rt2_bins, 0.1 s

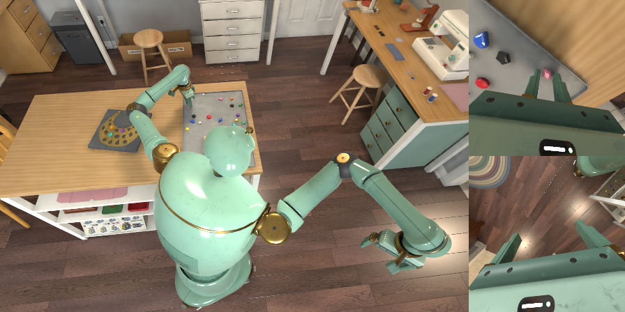R 258 -565 193, 0 0 -100, 0 100 0, 110. L 535 501 27, 2 0 -100, 41 91 1, 26. Base. Camera -139 -261 1009, 45 30 -84, 56 -83 0

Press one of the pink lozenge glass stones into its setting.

0 128 128 128 128 128 128 0 128 128 127 128 128 128 195 128 128 128
